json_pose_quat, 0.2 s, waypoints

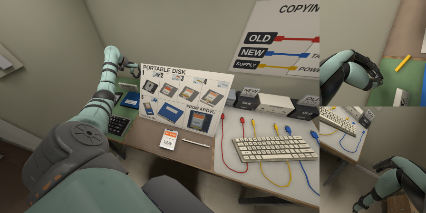R 299 -479 172, 0 0 -100, 100 0 0, 81, tips 13 -10 103, 18 89 104, 3 90 105. L 517 619 113, 0 0 -100, -96 27 0, 11, tips 13 -27 105, 20 -51 105, 5 -51 105. Base. Head 39 43. Camera 128 53 550, 46 46 -76, 63 -77 -9
{"right": {"position": [0.299, -0.479, 0.172], "rotation": [0.001, -0.707, -0.707, -0.001], "gripper": 0.081, "thumb": [0.013, -0.010, 0.103], "index": [0.018, 0.089, 0.104], "middle": [0.003, 0.090, 0.105]}, "left": {"position": [0.517, 0.619, 0.113], "rotation": [0.002, -0.606, 0.796, 0.000], "gripper": 0.011, "thumb": [0.013, -0.027, 0.105], "index": [0.020, -0.051, 0.105], "middle": [0.005, -0.051, 0.105]}, "base": [0.000, 0.000, 0.000], "head": [0.687, 0.754]}

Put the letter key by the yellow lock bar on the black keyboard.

{"right": {"position": [0.299, -0.478, 0.172], "rotation": [0.000, -0.707, -0.707, 0.000]}, "left": {"position": [0.492, 0.611, 0.148], "rotation": [0.000, -0.447, 0.894, 0.001], "gripper": 0.000, "thumb": [0.013, -0.034, 0.102], "index": [0.019, -0.047, 0.104], "middle": [0.005, -0.047, 0.104]}, "base": [0.000, 0.001, 0.000]}
